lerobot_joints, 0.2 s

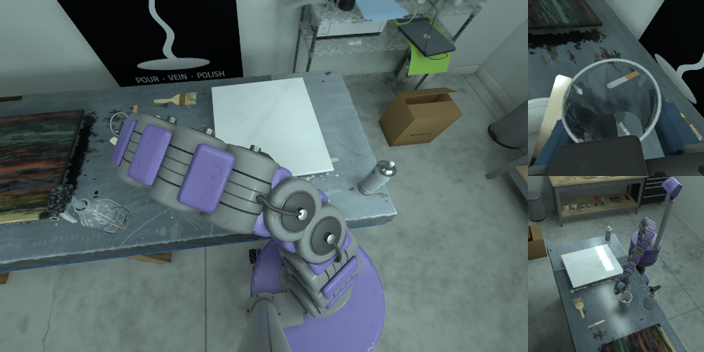R joints -32 15 -18 25 8 -10 -14, 573 524 210, 68 59 -43, 72 -43 54, 70. Torso joints 176. Base. Camera 35 137 803, 44 -6 -90, -14 -99 0
{"j1.pos": -31.8, "j2.pos": 14.9, "j3.pos": -17.7, "j4.pos": 24.7, "j5.pos": 7.6, "j6.pos": -9.8, "j7.pos": -13.9, "grip.pos": 75, "t1.pos": 176.0, "forward.pos": 0.0, "left.pos": 0.0, "turn_left.pos": 0.0}

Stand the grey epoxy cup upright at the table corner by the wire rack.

{"j1.pos": -35.3, "j2.pos": 14.5, "j3.pos": -11.7, "j4.pos": 25.1, "j5.pos": 1.1, "j6.pos": -8.9, "j7.pos": -8.7, "grip.pos": 73, "t1.pos": 176.0, "forward.pos": 0.0, "left.pos": 0.0, "turn_left.pos": 0.0}
